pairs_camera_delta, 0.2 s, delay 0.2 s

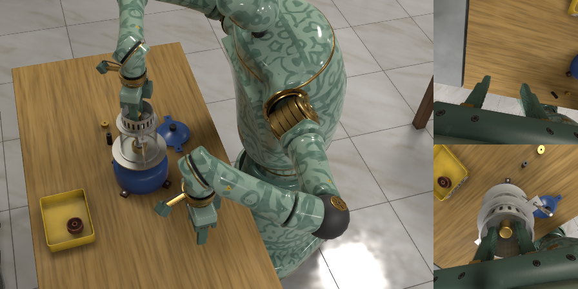R -211 -81 1526, -4 65 76, 14 -75 65, 34. L -43 184 1286, -5 65 76, -31 -73 61, 55. Base. Camera 1361, 5 -66 -75

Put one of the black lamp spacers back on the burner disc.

R: position x=+2 y=-12 z=-15 rotation rx=+0.0 ry=+0.2 rz=+0.2 | L: position x=+0 y=+0 z=+0 | base forward=+0 left=+0 turn_left=+0.0
